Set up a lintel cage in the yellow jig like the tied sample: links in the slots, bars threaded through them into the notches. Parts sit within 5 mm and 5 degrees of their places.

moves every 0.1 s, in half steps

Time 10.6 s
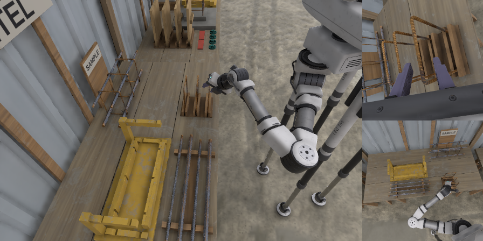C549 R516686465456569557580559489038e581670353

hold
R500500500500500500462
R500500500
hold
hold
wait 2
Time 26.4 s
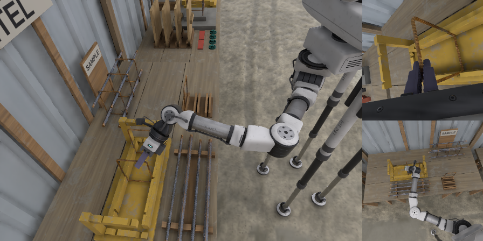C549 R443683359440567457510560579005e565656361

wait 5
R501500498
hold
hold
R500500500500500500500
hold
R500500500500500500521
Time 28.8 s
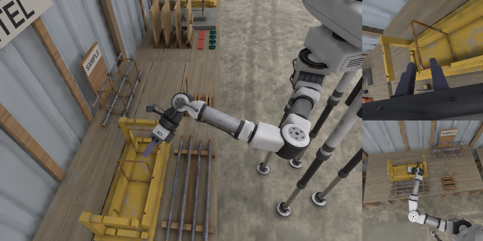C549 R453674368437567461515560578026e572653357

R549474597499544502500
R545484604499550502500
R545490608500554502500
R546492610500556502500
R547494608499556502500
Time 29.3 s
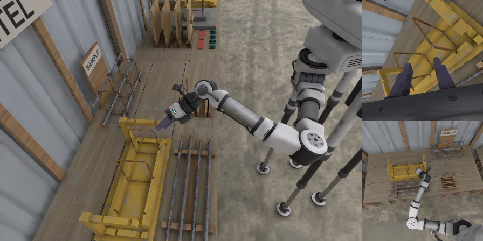C549 R466669395425565491546562564038e582655352

R548496610499556502500
R548498612499556502500
R550500611499556502500e506528499
R552502609500556502500
R552504609500556500500
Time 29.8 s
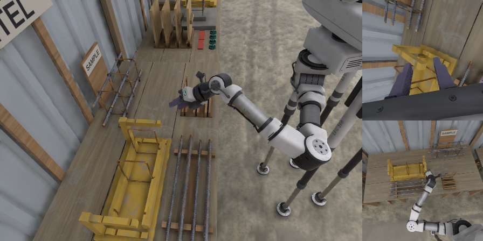C549 R478669420426564522567564538038e586661351

R552504609499556502500
R554508608499556502500
R552510602499554502500
R548510593500548502500
R539508573500536500500
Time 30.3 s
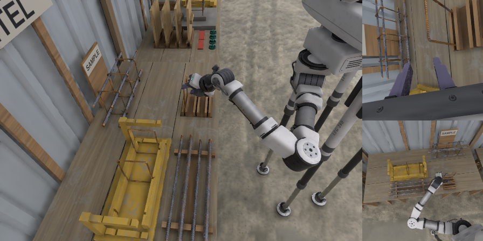C549 R493670449446563556575566499038e581667353

R527506549500524500500
R514502523500514500500
hold
hold
hold
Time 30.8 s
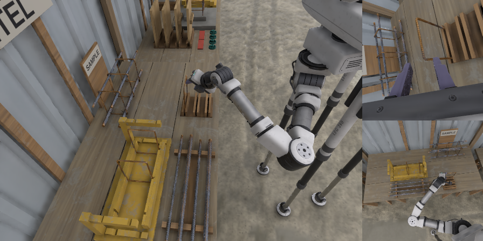C549 R496671455453563562574566490038e578668354

R492510508
R484520518
R474534535
R466546546
R465550548
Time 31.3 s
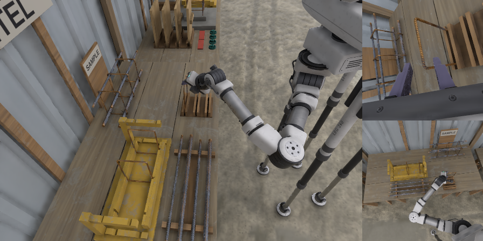C549 R490679463453563562575566490038e572670358

R467544543
R477530532
R484520520
R492510508
hold
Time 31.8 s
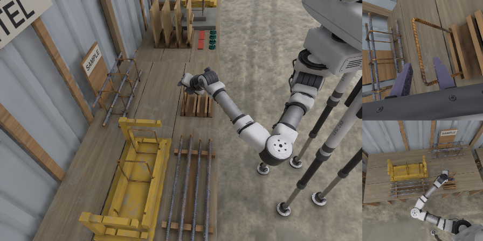C549 R486685469453563562575566490038e565672362

hold
R502500500500500500462
hold
R500500500
hold
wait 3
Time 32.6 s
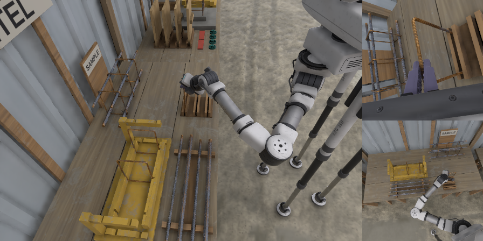C549 R486685469453563562575566490006e565672362

hold
hold
hold
R500482500
R500462498
R499436494500498500500
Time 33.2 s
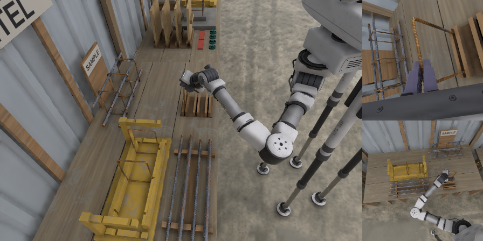C549 R486680469453563562575566490005e564670362

R499422486500496500500
R497428464500490500500
R495448439500484500500
R492472411502478501500
R492488393502472501500
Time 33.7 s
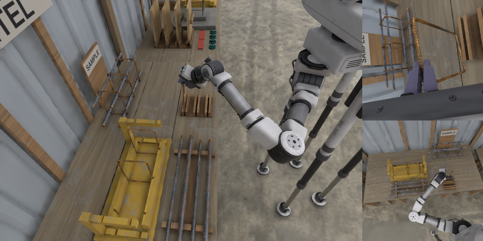C549 R484667454445563555575566500005e570662358

R491498383500470500500
R491500381500470500500
R489500381500470500500
R489500381500472500500e561512479
R491500381500472500500e554512485
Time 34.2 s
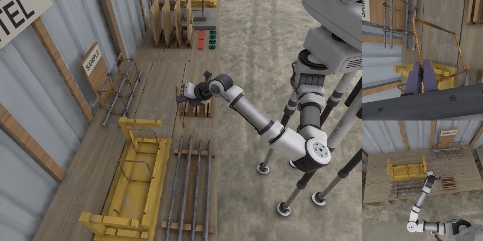C549 R482667423433563539573566520005e587664351

R491500381500472500500
R491500381500472500500
R493500380500472500500
R493500380500472500500
R493498380500472500500
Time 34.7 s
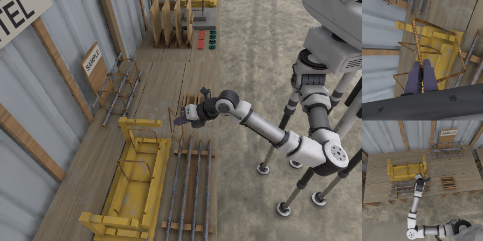C549 R479667395426563523566566536005e599665348

R493500380500472500500
R493500380500472500500
R493500380500472500500
R493498382500472500500
R493498380498472500500
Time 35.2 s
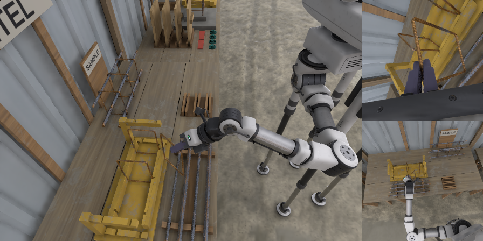C549 R477667361422563502555565552005e605664347

R491500381498472500500
R481500383500470500500
R470500388500466500500
R451500401500462500500
R434498417498462500500
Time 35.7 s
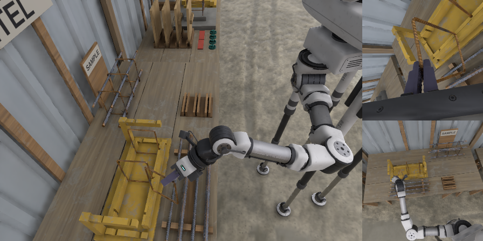C549 R468667332426564479537565566005e600660347

R417498440499462502500
R405500460499460502500
R398500478500462500500
R401498492500466500500
R420496501499474502500
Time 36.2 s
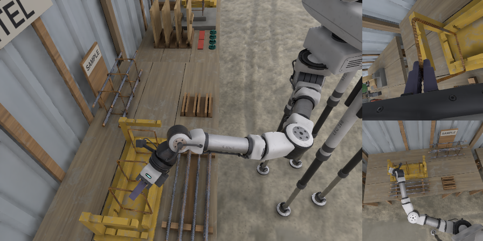C549 R445667324436564457514565574005e572652357

R446498505499482502500
R472498505
hold
hold
hold
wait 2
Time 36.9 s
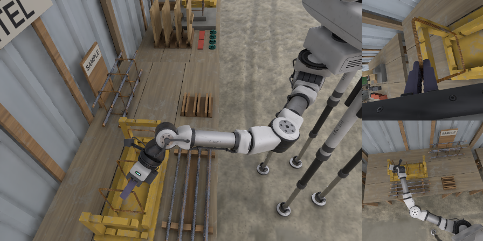C549 R440667325438563453510566575005e564650362

hold
R499500502
hold
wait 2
R498506500504500499500
R494516500506500499500
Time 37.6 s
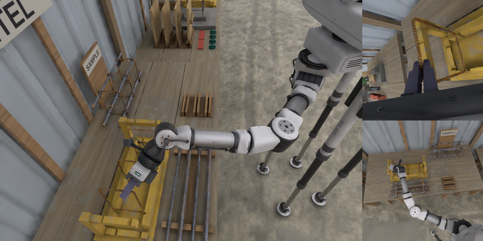C549 R439668325439564454510564576005e563651363

R494522500
R498522500
R502528500
R502534500
R500544500
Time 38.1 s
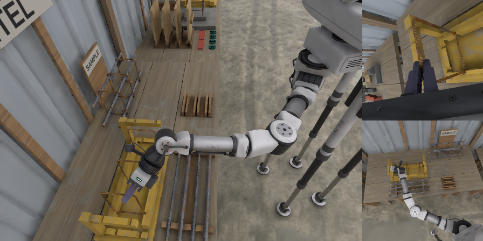C549 R439676325439565455511564576005e563654363

R500544500
R500536500
R500524500
hold
hold
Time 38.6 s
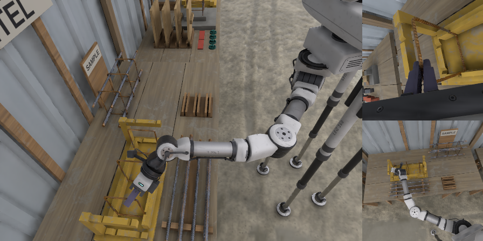C549 R439683325439564454510564576005e564658362

R500500500502500500500
hold
hold
R500500502500500500521
hold
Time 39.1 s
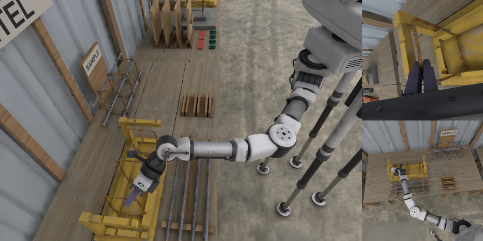C549 R439683325439565455510563577005e564658362

hold
hold
hold
hold
hold
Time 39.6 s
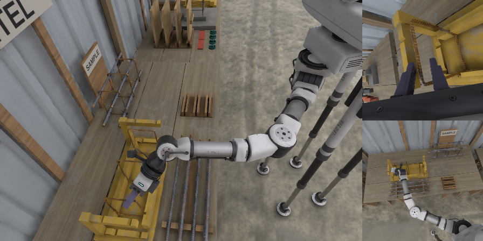C549 R439683325439565455510563577026e564658362

hold
hold
hold
R500500498
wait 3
R510490508
R525476518
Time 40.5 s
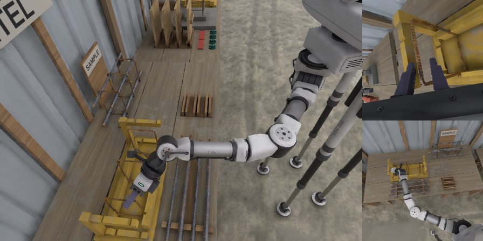C549 R439683325439565455510563577026e564658361

R548458527500496502500
R564448534503490505506e554490468
R575452529506480509500
R580464521510472514500
R577476512510468516500
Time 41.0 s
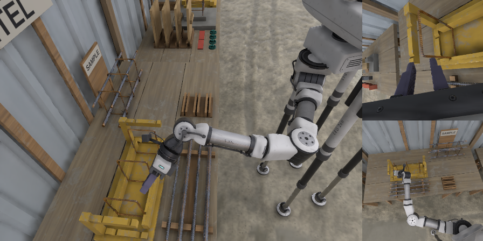C549 R456671332440563450496561579026e578656354

R572484507510466516500
R569488503510466516500
R569488503510466516500
R566488502510466516500
R563488503510468514500
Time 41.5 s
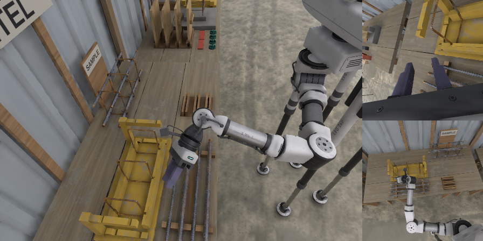C549 R474667333448559438465551579032e589658350

R550492502507474513500
R533494502504484509500
R516498500503492503500
hold
hold
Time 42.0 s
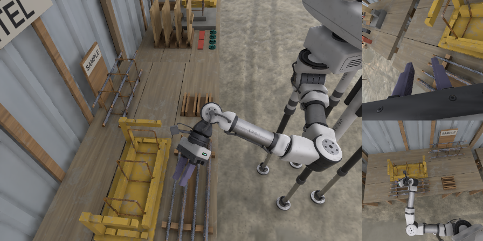C549 R482666334453559434451545575032e592659349

B500499500
B500497500
B499492500
B499486500
B498481500
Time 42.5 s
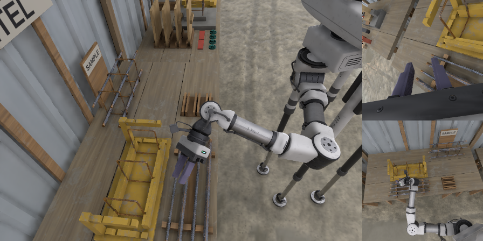C549 R481666336453559434451545575032e592659352

B498476500
B498471500
B497466500
B497463500
B497460500
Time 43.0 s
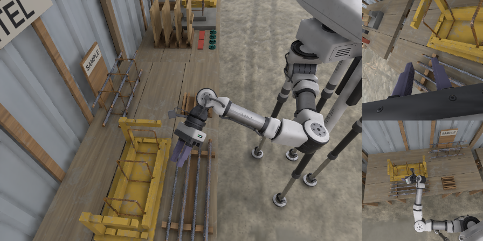C549 R479666352453559434451545575032e590659367

B497458500
B496456500
B496456500
B496456500
B496457500
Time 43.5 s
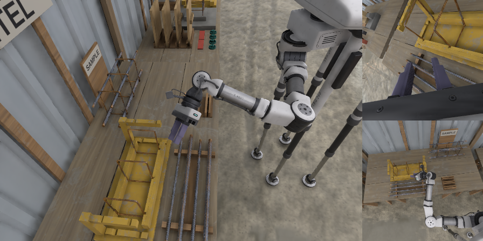C549 R477666375453559434451545575032e587659390

B497458500
B497460500
B497463500
B497467500
B498472500
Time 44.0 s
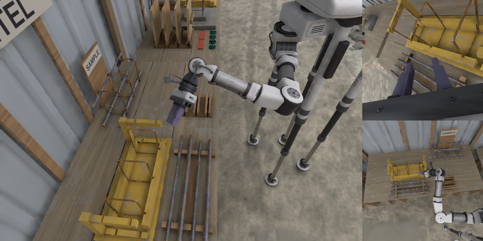C549 R474666395453559434451545575032e585659410

B498477501
B498482500
B499487500
B500492500
hold
